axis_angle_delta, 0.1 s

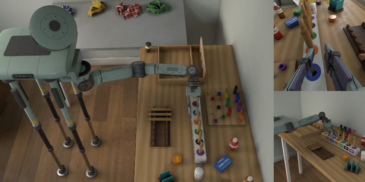R 899 -168 99, -3 -82 -58, -99 11 -10, 25. Base. Camera 718 -1300 1680, -8 63 -77, 100 4 -7

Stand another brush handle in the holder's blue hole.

position: -2.1 -0.1 0.1; rotation: 0.57 -0.58 -0.58 9.1
base: 0.0 0.0 0.0
